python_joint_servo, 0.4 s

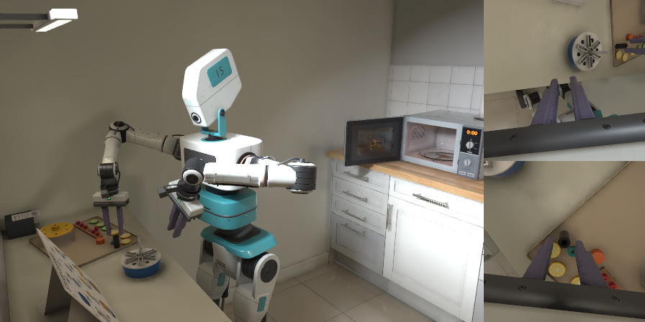R joints 116 54 -126 117 -83 71 12, 403 -254 74, 0 0 -100, 71 -71 0, 40. L joints 123 67 -111 116 -54 71 45, 390 182 223, 1 -50 -86, 1 -86 50, 22. Torso joints 388. Base. Camera 1006 1203 778, -64 -72 -27, -74 67 -3
right.servo_j([2.030, 0.940, -2.196, 2.044, -1.441, 1.234, 0.212])
right.gripper.move(0.040)
left.servo_j([2.146, 1.165, -1.930, 2.024, -0.939, 1.242, 0.788])
left.gripper.move(0.022)
torso.move(0.388)
base.move(0.000, 0.000, 0.000)

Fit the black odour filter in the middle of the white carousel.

right.servo_j([1.934, 0.937, -2.174, 2.031, -1.513, 1.202, 0.233])
